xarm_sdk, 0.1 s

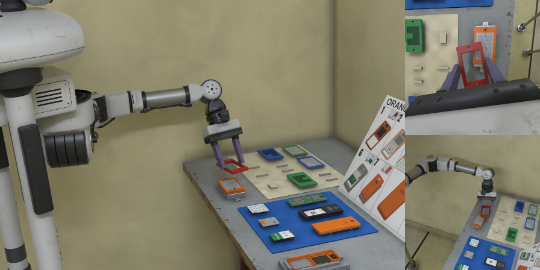R 768 122 71, -3 -46 -89, -100 7 -1, 55. Base. Camera -154 -1206 703, 50 81 -32, 83 -55 -7
arm.set_servo_cartesian([768.0, 122.3, 71.5, -179.6, -27.7, -93.9])
arm.set_gripper_position(424)
base.move(0.0, 0.0, 0.0)

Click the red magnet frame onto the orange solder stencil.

arm.set_servo_cartesian([753.1, 106.1, 66.2, -179.7, -27.5, -106.0])
arm.set_gripper_position(333)
base.move(-0.1, 0.1, 0.0)
